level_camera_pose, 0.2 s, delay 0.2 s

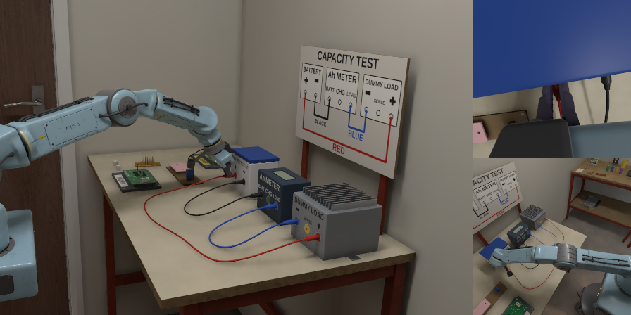R -14 491 1584, 43 89 18, 39 0 -92, 10. Base. Camera 551, 1 27 96, 100 -3 0
R496623646543589518539500408010 B500500500

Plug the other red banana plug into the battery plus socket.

R499623647543588518539500408000
